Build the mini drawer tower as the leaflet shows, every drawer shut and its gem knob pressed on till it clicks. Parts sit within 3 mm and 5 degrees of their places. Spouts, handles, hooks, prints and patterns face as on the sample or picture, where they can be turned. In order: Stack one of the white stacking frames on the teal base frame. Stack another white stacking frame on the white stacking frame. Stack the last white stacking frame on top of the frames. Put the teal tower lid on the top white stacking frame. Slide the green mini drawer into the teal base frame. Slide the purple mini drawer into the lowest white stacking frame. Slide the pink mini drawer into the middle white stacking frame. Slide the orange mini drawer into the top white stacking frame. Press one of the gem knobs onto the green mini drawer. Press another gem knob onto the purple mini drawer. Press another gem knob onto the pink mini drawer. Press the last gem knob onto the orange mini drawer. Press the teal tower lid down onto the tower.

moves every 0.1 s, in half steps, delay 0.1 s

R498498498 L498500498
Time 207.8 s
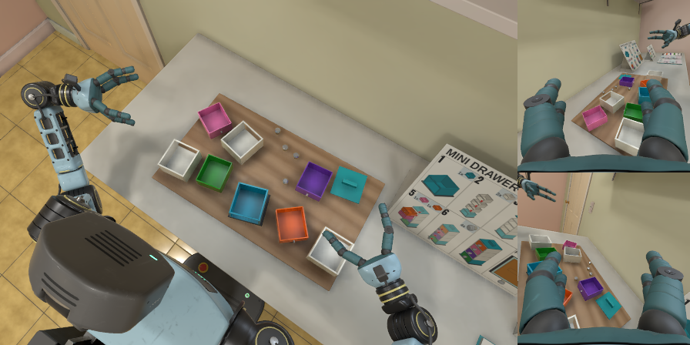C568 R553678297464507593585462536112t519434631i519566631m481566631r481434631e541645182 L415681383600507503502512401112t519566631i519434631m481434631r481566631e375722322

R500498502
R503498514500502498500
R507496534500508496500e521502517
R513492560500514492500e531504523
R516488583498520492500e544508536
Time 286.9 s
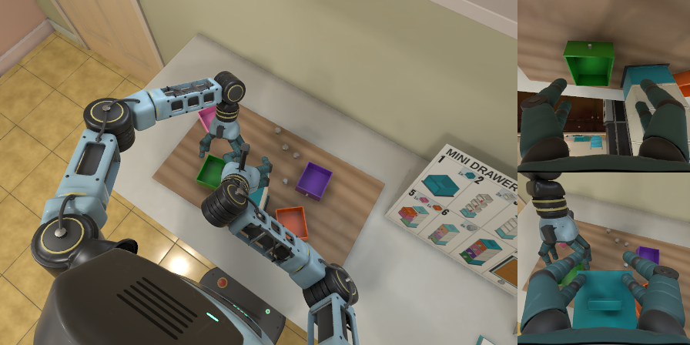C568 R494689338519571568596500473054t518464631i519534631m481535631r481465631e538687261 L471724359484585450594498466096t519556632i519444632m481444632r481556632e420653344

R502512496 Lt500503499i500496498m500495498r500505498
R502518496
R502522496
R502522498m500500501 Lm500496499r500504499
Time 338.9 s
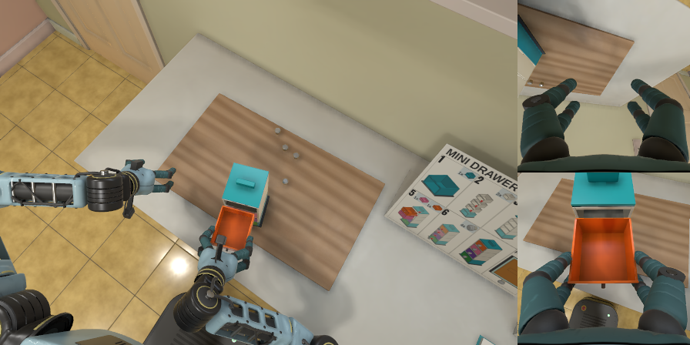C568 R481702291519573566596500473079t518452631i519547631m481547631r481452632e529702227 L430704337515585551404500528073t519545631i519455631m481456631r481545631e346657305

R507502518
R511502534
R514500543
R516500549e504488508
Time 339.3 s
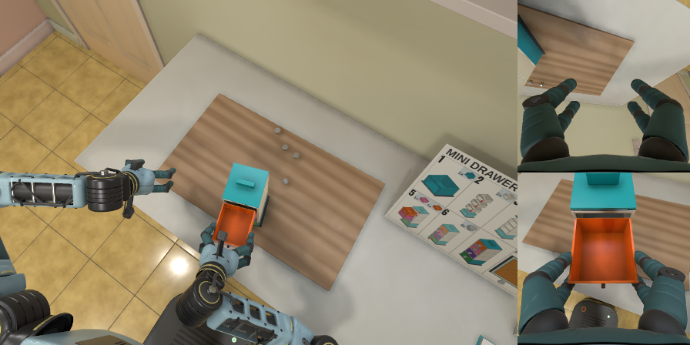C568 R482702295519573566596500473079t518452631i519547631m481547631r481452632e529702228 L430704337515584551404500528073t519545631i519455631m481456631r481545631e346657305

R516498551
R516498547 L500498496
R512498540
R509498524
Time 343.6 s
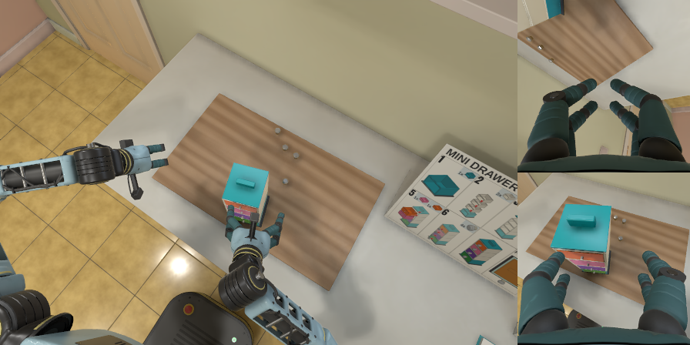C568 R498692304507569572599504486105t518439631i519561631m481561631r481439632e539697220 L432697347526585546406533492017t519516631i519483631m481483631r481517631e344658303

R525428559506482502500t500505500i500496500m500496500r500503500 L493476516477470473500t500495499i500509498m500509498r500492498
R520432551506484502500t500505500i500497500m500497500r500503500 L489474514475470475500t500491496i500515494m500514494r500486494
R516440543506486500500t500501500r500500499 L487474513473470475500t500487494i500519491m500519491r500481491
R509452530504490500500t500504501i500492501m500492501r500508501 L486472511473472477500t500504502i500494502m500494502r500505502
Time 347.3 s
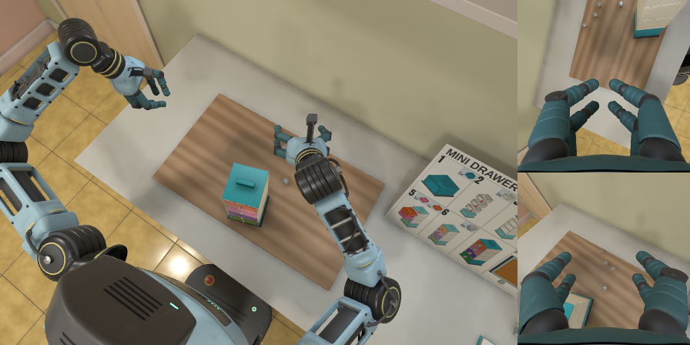C568 R524674348496566575600506501087t518449631i519552631m481552631r481449631e560687260 L437673376541591506472518406012t519514631i519486631m481485631r481514631e361656330

hold
hold
hold
R498508500502498500500t500503500i500497500m500497500r500502500
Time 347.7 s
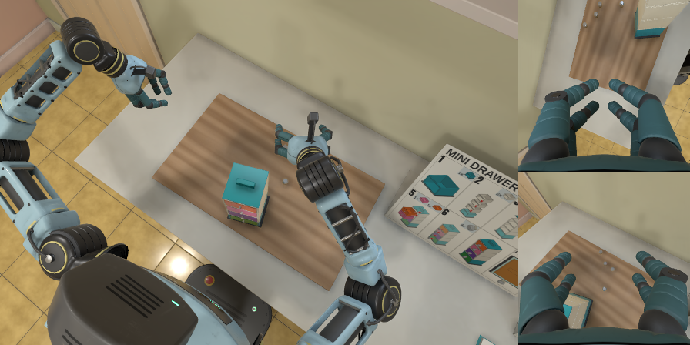C568 R524674350495566575600506501087t518449631i519552631m481552631r481449631e560687260 L437674378540591505472518406012t519514631i519486631m481485631r481514631e361655330

R500520506502496500500t500513500i500488500m500488500r500512500
R501540518504492500500i500488500m500488500
R501554524504488500500t500512500i500488500m500488500r500511500
R499570532506484500500t500512500i500488500m500488500r500511500
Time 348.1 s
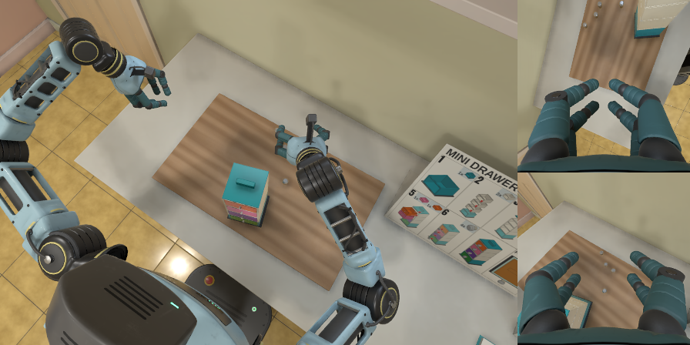C568 R524679352493565576600506504066t518460631i519542631m481542631r481458631e560689259 L437674377541591505472518406012t519514631i519486631m481485631r481514631e361655330

R498580536508482500500t500512500i500488500m500488500r500512500
R498588540510482500500t500511500i500488500m500488500r500512500
R498592540512482499500t500505500i500495500m500495500r500506500
R498592540512482499500t500503500i500495500m500495500r500505500
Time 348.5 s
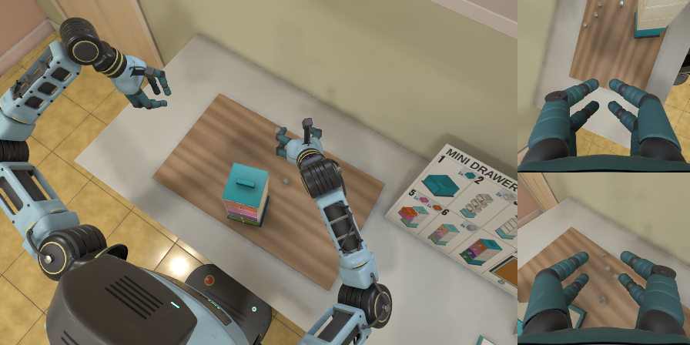C568 R523693359485562577599505515039t518474631i519529631m481529631r481470631e558696256 L437674377541591505472518406012t519514631i519486631m481485631r481514631e361655330

R496592538512480499500t500502499i500496499m500496499r500504499
R496594538512480501500t500507498i500488497m500488497r500512497e484528491
R496594540514482501500t500502500i500496499m500496499r500505499e482526495
R498592540514482501500t500506499i500490498m500490498r500510498
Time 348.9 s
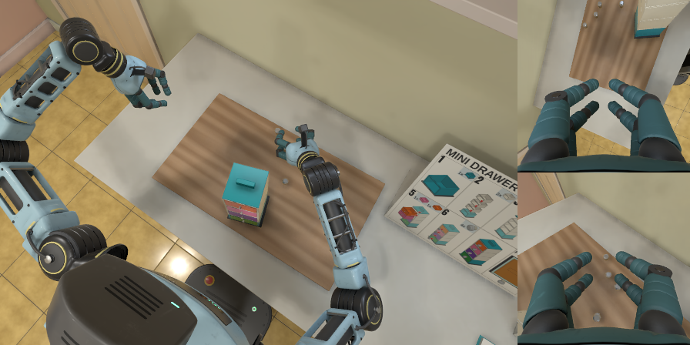C568 R522709367476557579596504527027t518478630i519522630m481522630r481478630e555703253 L437674377541591505472518406012t519514631i519486631m481485631r481514631e361655330

R498590540516482499500t500497501i500504501m500504501r500496501
R498580536514484499500
R497570532512488499500i500506502m500506502
R499552524510492500500i500503501r500497501
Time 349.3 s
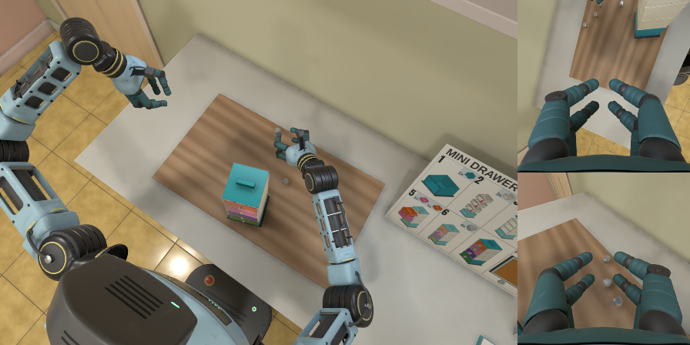C568 R521725374467550580593501537030t518477631i519523630m481523630r481477630e551707254 L437674377541591505472518406012t519514631i519486631m481485631r481514631e361655330

R499536516508494500500
R500520508
hold
hold
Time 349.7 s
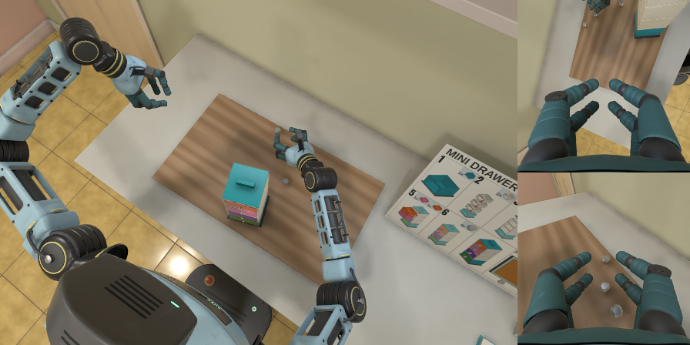C568 R521731377464547581591500540032t518476631i519524631m481525631r481475631e548708256 L437674377541591505472518406012t519514631i519486631m481485631r481514631e361655330

hold
R500512498
R500526498
R500542498500498500500
R502548496
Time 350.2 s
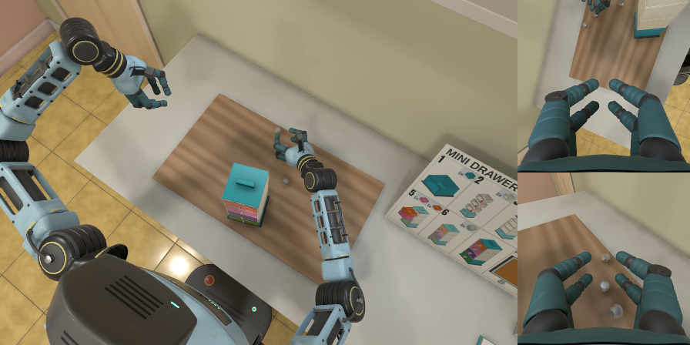C568 R521733377464547581591500540032t518476631i519524631m481525631r481475631e547709256 L437674377541591505472518406012t519514631i519486631m481485631r481514631e361655330

R500542496
R502530496t500504500i500495500m500495500r500505500
R500518498
R500508498t500504500i500495500m500494500r500505500
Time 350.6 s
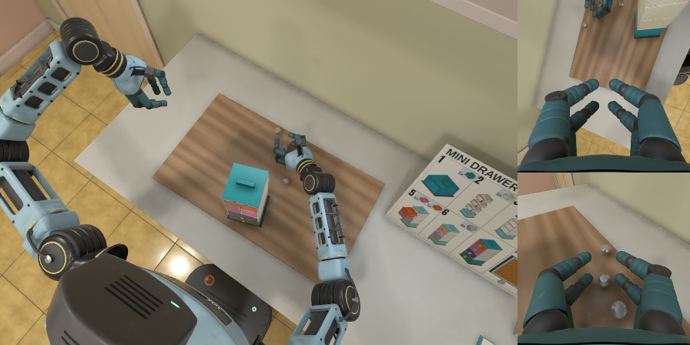C568 R521741377464547581591500541031t518477631i519524631m481524631r481476631e545710256 L437674377541591505472518406012t519514631i519486631m481485631r481514631e361655330

Rt500504500i500495500m500494500r500505500
Rt500504500i500495500m500494500r500505500
Rt500504500i500495500m500494500r500505500
R500498496t500504500i500495500m500494500r500505500
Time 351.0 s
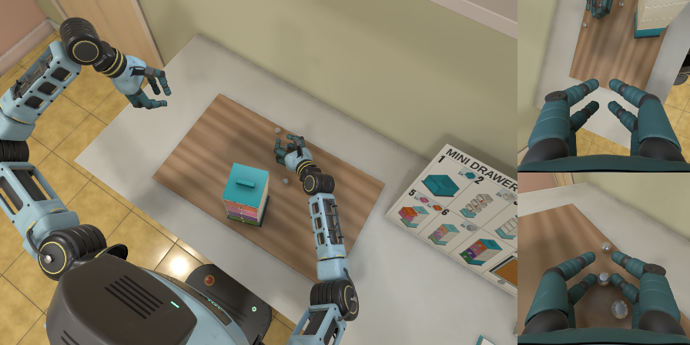C568 R521742378464547581591500541019t518482631i519517631m481517631r481482631e544711256 L437674377541591505472518406012t519514631i519486631m481485631r481514631e361655330

Rt500504500i500495500m500500499r500500499
Rt500504500i500495500m500500499r500500499
Rt500504500i500495500
Rt500504500i500495500
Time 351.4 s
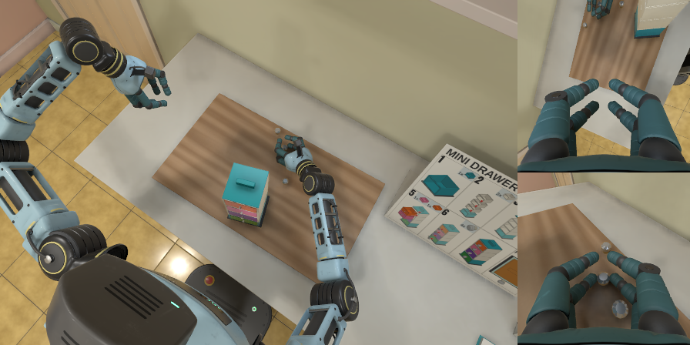C568 R521742377464547581591500541009t518487631i519512631m481517632r481482631e544711256 L437674377541591505472518406012t519514631i519486631m481485631r481514631e361655330

Rt500504500i500495500
Rt500504500i500495500
Rt500504500
Rt500501500i500499500m500498500
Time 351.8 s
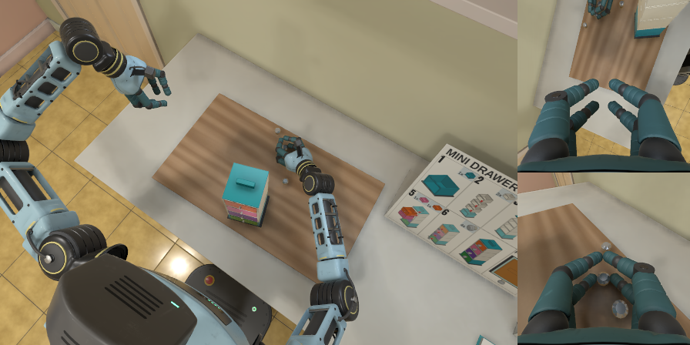C568 R521742377464547581591500541000t518492631i519506631m481517631r481482631e544711256 L437674377541591505472518406012t519514631i519486631m481485631r481514631e361655330

Rt500502498i500495497m500494498r500505498
R500488498i500495497
R498472496t500504498i500493497m500492497r500508498
R488452497500496496500t500503499i500495498m500494498r500506499
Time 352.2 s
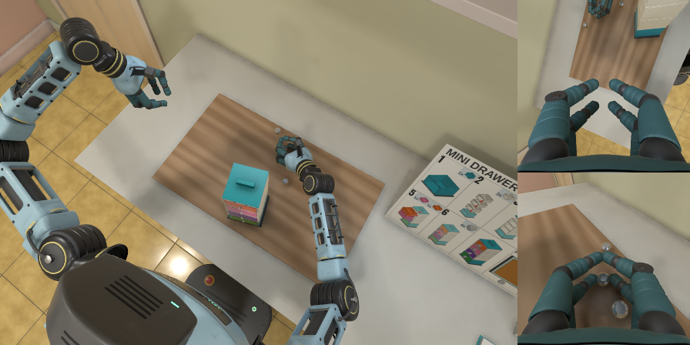C568 R521741378464547581591499541000t518492630i519505631m481515631r481483631e544711256 L437674377541591505472518406012t519514631i519486631m481485631r481514631e361655330

R472438495499492488500e518476511
R450424496497486480500
R430414495497480472500
R416410492497474468500
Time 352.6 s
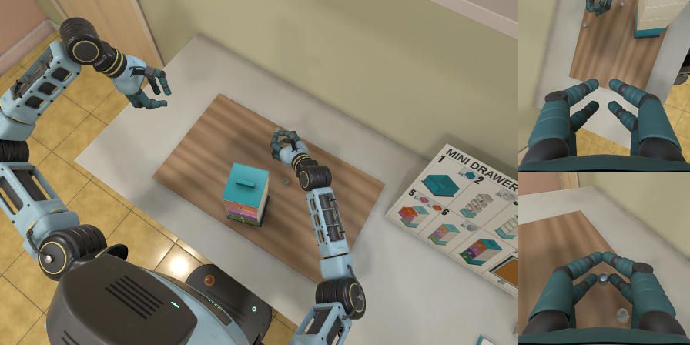C568 R515731377463551578588493546000t518492630i519505631m481515631r481483631e547707258 L437674377541591505472518406012t519514631i519486631m481485631r481514631e361655330

R409412490497470466500
R411418486496470464500i500496498
R411424484496468464500
R413430480499468466500
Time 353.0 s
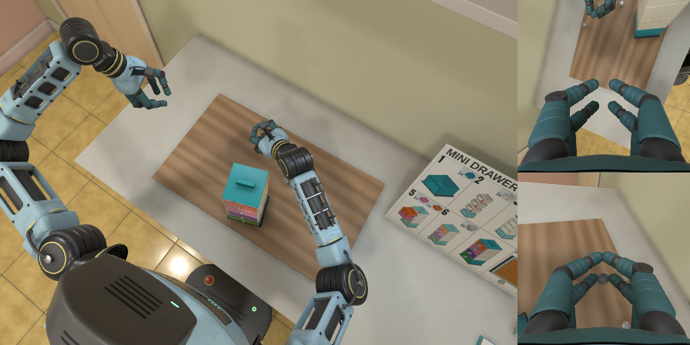C568 R500716375462560571576476561000t518492630i519505631m481515631r481483631e547700265 L437674377541591505472518406012t519514631i519486631m481485631r481514631e361655330

R413436478499468468500t500502499
R415444472499468468500 L506506496498498498500
R419450467499466468500 L514514493494494498500
R424458461501466468500 L528530489488486497500
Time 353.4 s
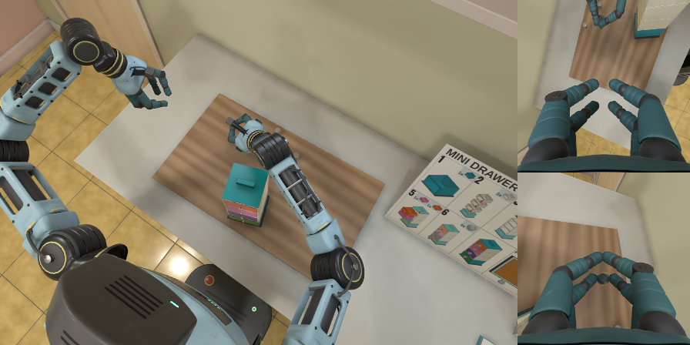C568 R484705371463568563556463574000t518492630i519505631m481515631r481483631e543691273 L438675377541591505473518405012t519514631i519486631m481485631r481514631e361655330

R428464455501466468500e481458527 L539542486482480493500
R434474447503466468500e485462523 L551556482476474491500
R437480441503464470500e487466519 L555562480472470491500
R443490434503464470500 L559566479470468491500
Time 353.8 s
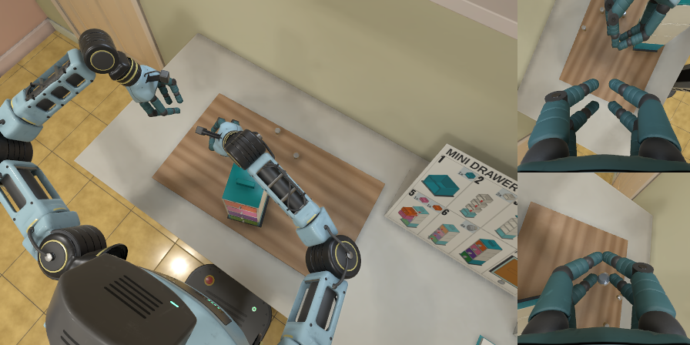C568 R471700363465575556531453582000t518492630i519505631m481515631r481483631e540684278 L445683375544590500485507401012t519514631i519486631m481485631r481514631e362656331

R447496428503466470500 L559566479470468491500
R453504422503466470500 L559568479468470493500
R460512418503466470500 L559566479468470493500
R468518413505466468500i500497498 L559566479468468495500
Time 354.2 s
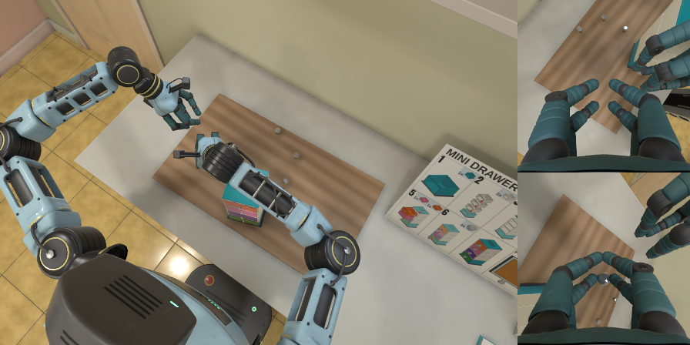C568 R462700351468580551504447585000t518492630i519505631m481515631r481483631e539680280 L455695372549587491504488401012t519514631i519486631m481485631r481514631e365658334

R474524411505466468500 L559564479468468497500
R480528409505466468500 L559564479466468499500
R484532407503466470500 L557564482466470499500
R492538406503466470500e508488498 L557562482466470499500
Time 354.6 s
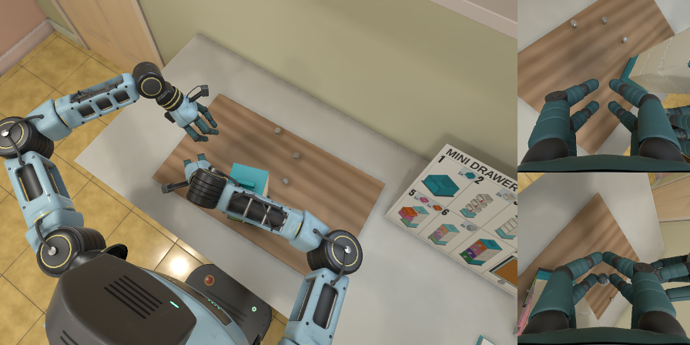C568 R458704335474584548476446581000t518492630i519505630m481515631r481483631e539679279 L466706369552584483522468408012t519514631i519486631m481485631r481514631e371660338

R498542408503466468500 L555560480468470501500e539510520
R506546412503466468500 L555560480468470503500
R510548413501466468500 L555558480466470503500
R519552421501468468500 L553560478466470505500
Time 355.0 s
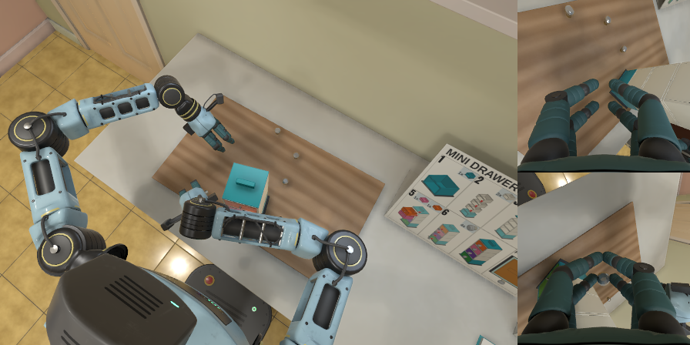C568 R458712320481587546450451572000t518492630i519505630m481515631r481483631e542677279 L476717366555580476538450422012t519514631i519486631m481485631r481514631e378662342

R525556429501468466500 L553560476466470505500
R533558439503468466500 L551558470466470505500
R538560446501468466500 L551558466466470505500
R544562456501468466500 L548556460466472507500
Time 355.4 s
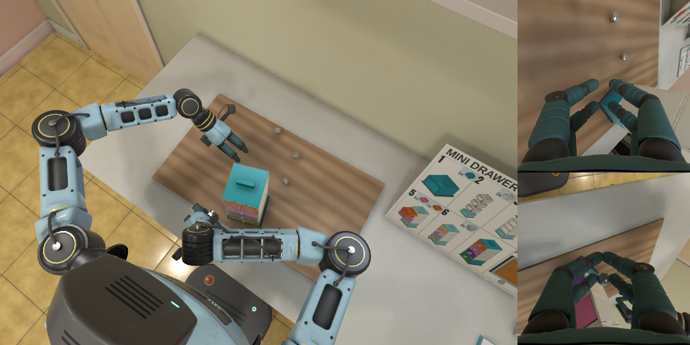C568 R463722308490589544428463559000t518492630i519505630m481515631r481483631e544677278 L485728362557576469553437443012t519514631i519486631m481485631r481514631e386667345

R551564464501468466500 L546556454466472507500
R555566472501470466500 L544554450468474507500e538524506
R559568477500470464500 L540550448470474507500e534520505
R561566483501472466500 L532540455476480507500
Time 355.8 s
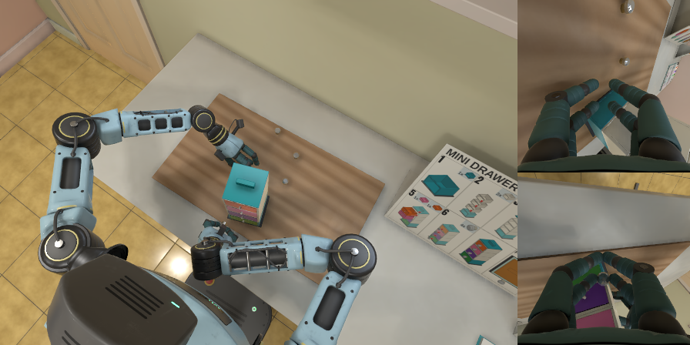C568 R472733302500590544412479543000t518492630i519505630m481515631r481483631e547676276 L493738354559572464563430466012t519514631i519486631m481485631r481514631e393672347

R562564489501474466500 L522530463480484505500
R552552494499478472500 L513518475488490503500
R540540496499484480500
R524524499499490488500
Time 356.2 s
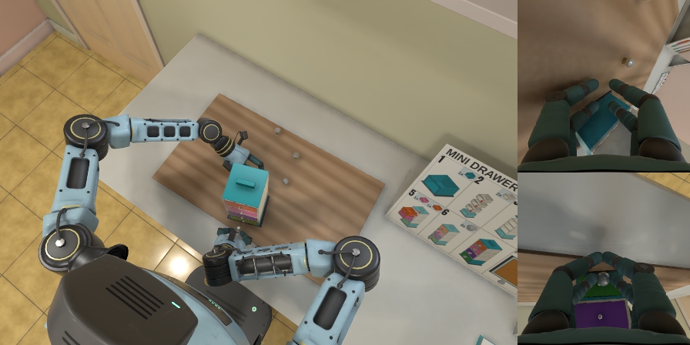C568 R482744301510588546404496528000t518492630i519505630m481515631r481483631e550675274 L497743348561569461568429480012t519514631i519486631m481485631r481514631e397674347

hold
hold
hold
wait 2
R500492504 L497500488
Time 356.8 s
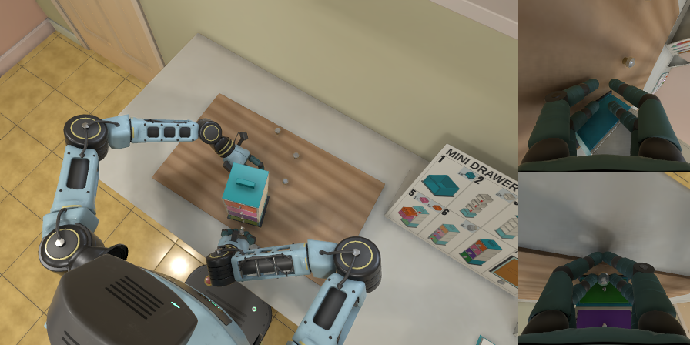C568 R484747301512588546403500525000t518492630i519505630m481515631r481483631e550675274 L497743348561569461568429480012t519514631i519486631m481485631r481514631e397675347

R500486510 L493500480
R501486514 L493500478
R503492514 L493498482
R502498510
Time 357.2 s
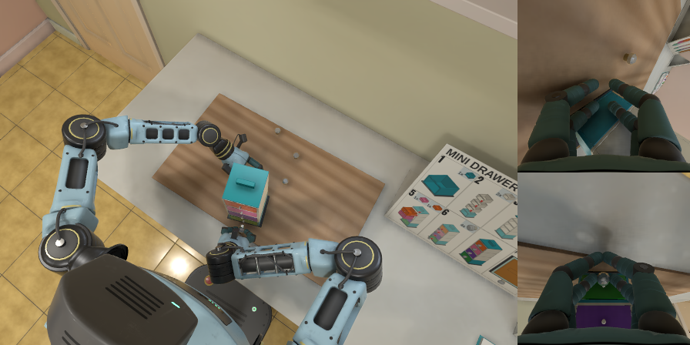C568 R484745303512588546403500525000t518492630i519505630m481515631r481483631e550674274 L497743346561569461568429480012t519514631i519486631m481485631r481514631e396674347

R504500508
R502498508 L500500494
R502498510e498490502
R502498506
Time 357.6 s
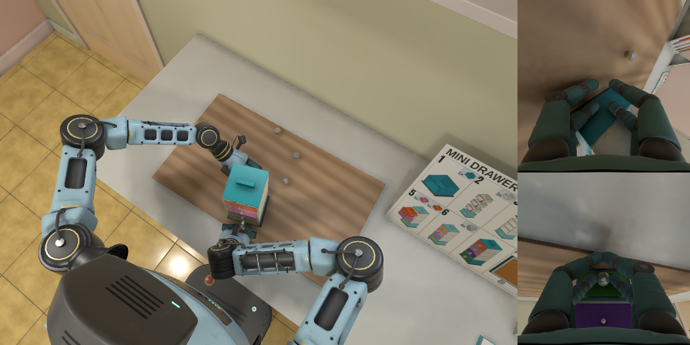C568 R485745305512588546403500525000t518492630i519505630m481515631r481483631e551673274 L496743345561569461568429480012t519514631i519486631m481485631r481514631e395674347

L500498496
hold
hold
Lr500501500
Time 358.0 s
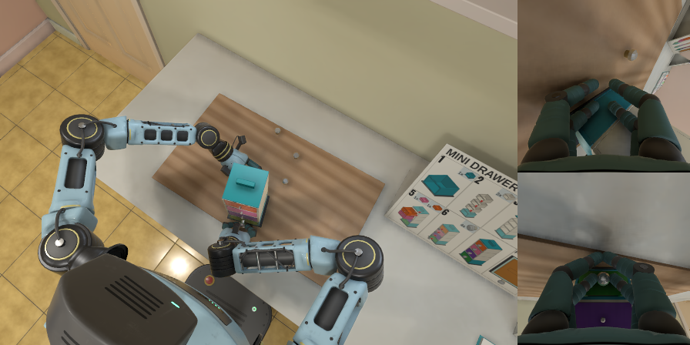C568 R485745306512588546403500525000t518492630i519505630m481515631r481483631e551672274 L496743345561569461568429480012t519514631i519486631m481486631r481514631e395674347

Rt500501500i500497499
Rt500497500i500502500m500497499r500503499
Rt500491501i500511501m500502500r500499500
Rt500487501i500515501m500504500r500497500
Rm500504500r500497500
Rt500495500m500503500
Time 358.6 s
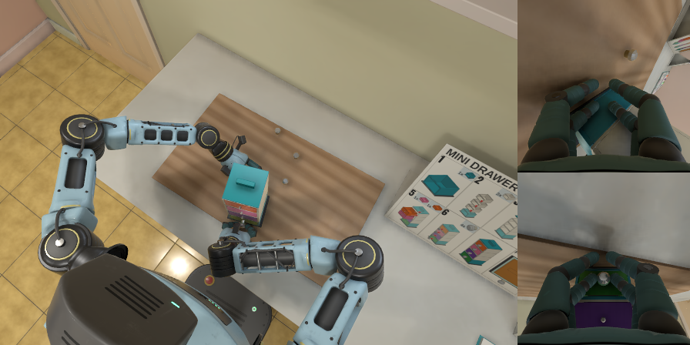C568 R485745306512588546403500525013t518484631i519513631m481517631r481482631e551672274 L496743345561569461568429480012t519514631i519486631m481486631r481515631e395674347

hold
hold
R498500492t500501500
R495500480
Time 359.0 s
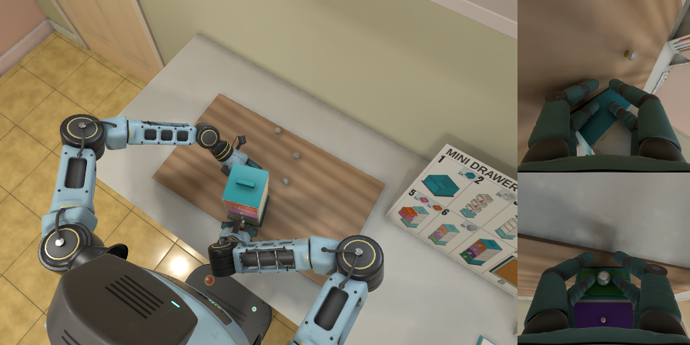C568 R485745306512588546403500525025t518479631i519521631m481520631r481480631e551672274 L496743345561569461568429480012t519514631i519486631m481486631r481515631e395674347

R493500468t500505500i500494500m500495500r500505500
R495500474t500505500
R497500486500502498500t500505500m500495500r500505500
Rt500505500i500494500m500495500r500505500 Lr500500501
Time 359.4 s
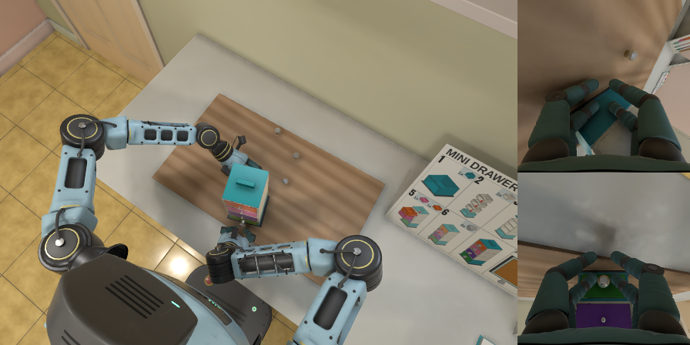C568 R484745302512588546403500525016t518484631i519516631m481516631r481483631e550673274 L496743345561569461568429480012t519514631i519486631m481486631r481515631e395674347

R500500498t500505500i500494500m500495500r500505500
Rt500505500i500494500m500495500r500505500
Rt500505500i500494500m500495500r500505500
Rt500505500i500494500m500495500r500505500
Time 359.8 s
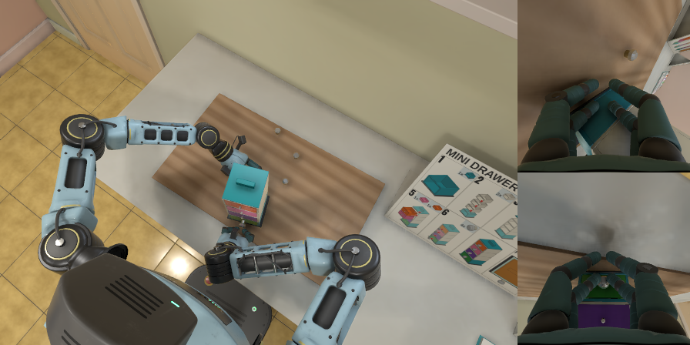C568 R484745302513588546403501526004t518490631i519510631m481511631r481489631e549673274 L496743345561569461568429480012t519514631i519486631m481485631r481514632e395674347

Rt500505500i500495500m500495500r500505500 Lr500501500
R502500504t500502500i500498500m500497500 L500500490500502500500
R505500512t500509496i500485493m500487494r500513494 L499502486
R507500516t500505498i500492497m500494498r500506498 L497504480
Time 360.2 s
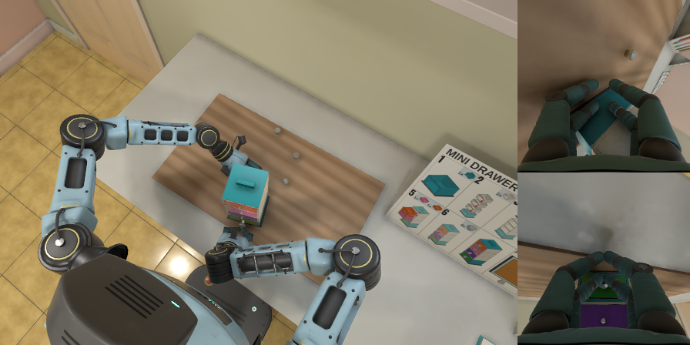C568 R484745303513588546403501526000t518493632i519507632m481507631r481493631e550673274 L496743345561569461568429480012t519514631i519486631m481485631r481514631e395674347

R507500518i500493497m500495498r500505498 L497506476r500501500
R509500520r500505498 L495506472
R509500522502500500500t500504498i500494497 Lm500499501
L497506470
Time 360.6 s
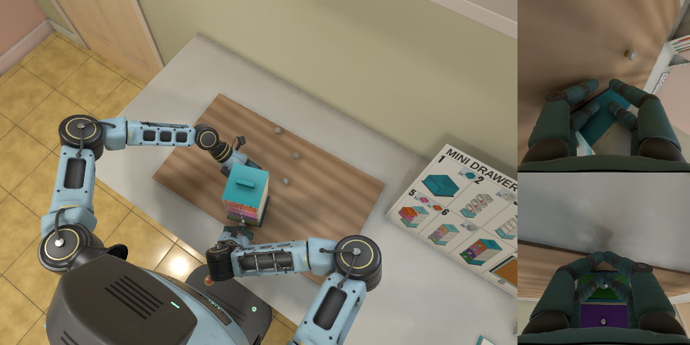C568 R484745303513588545403501526000t518494631i519506632m481506631r481494631e550673274 L496743345562569463567429480012t519514631i519486631m481486631r481515631e394674347

Rt500503498r500504498
Ri500494497
Rm500496498
Rr500504499
R509500520i500495498 L497506472m500498501
R507500514m500496499 L497506478r500499500
R504502508t500503499 L499506484
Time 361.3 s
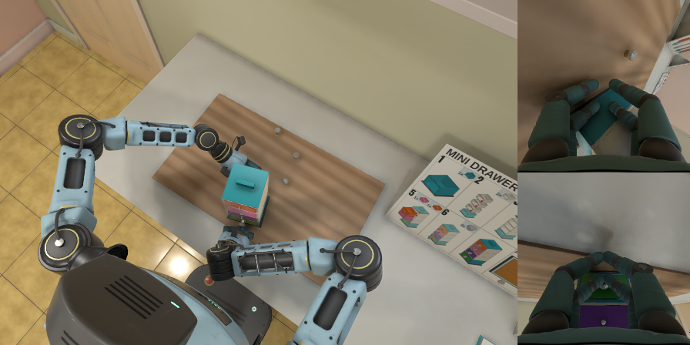C568 R484745303512589545403501525000t518493631i519506631m481507630r481494630e550673274 L496743345562569463567429480012t519514631i519486631m481486631r481515631e394674347

R502500504 L500504490
R500500498 L502502494m500497502
R500498494i500496498 L502498498
R498498490t500502499 L502496504
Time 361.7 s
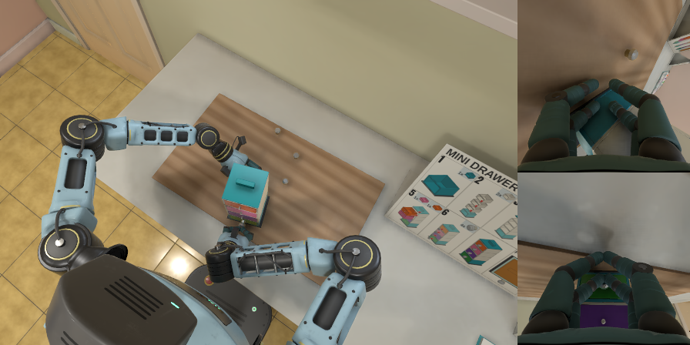C568 R484745303513588546403501526000t518493631i519506631m481507630r481494630e550673274 L496744345561569461568429480012t519514631i519486631m481486631r481515631e395675347

R493496482500502502500 L501496514m500497501
R487494479500504504500 L497494526
R475488485500508508500 L479486535m500500499
R462480500501512514500i500497498m500497499r500503499 L458478542m500502499
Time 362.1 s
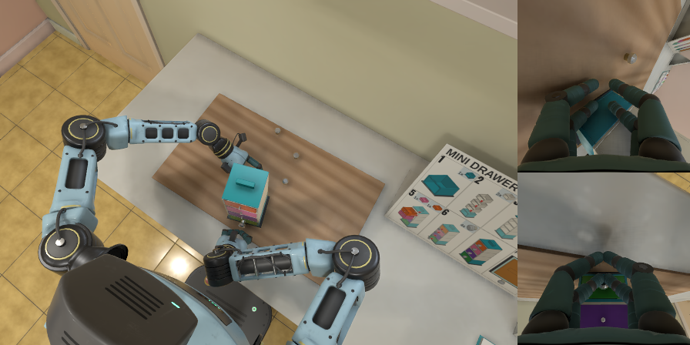C568 R483744300512588546404499527000t518493631i519506631m481507631r481494631e549674274 L496743348561569461568429480012t519514631i519486631m481484632r481514631e395675347

R447470516501518524500t500496500i500503499m500503500r500497500 L432468547
R435462531501526530500t500486500i500514500m500513500r500487500 L412466552e439480487
R430456541499530534500t500481500i500520500m500518500r500481500e473512515 L398464552e433478483
R432452547499532534500m500516500 L394466553
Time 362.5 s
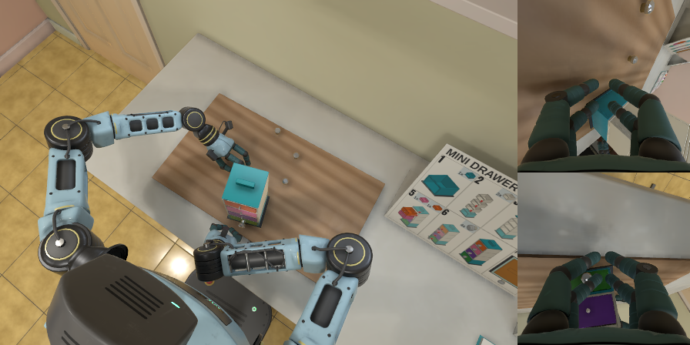C568 R473739304505589545409486539012t518485631i519513631m481513631r481487631e546677276 L484738357561569461568429480012t519514631i519486631m481485632r481514631e388673345

R438450553499532534500 L390466553
R446450556501534534500t500498500i500504500m500504500r500496500 L392468551
R455450560501534534500i500501500r500499500 L398468548
R463448562501534534500 L408472542
